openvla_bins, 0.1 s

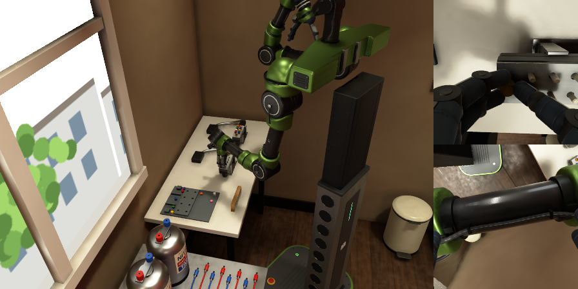R 405 -481 1747, 5 82 57, -71 -37 60, 126, tips 0 -75 146, 12 74 147, -12 74 147. L 35 114 2103, 3 84 55, 36 -52 78, 4, tips 0 16 145, 12 -4 145, -12 -7 146. Base. Camera 2261, -5 -82 -58

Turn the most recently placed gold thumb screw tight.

128 128 128 128 128 128 255 128 128 128 128 128 128 128 128 128 128 128 128 129 162 152 0 128 127 128 128 129 128 128 128 128 128 128 128
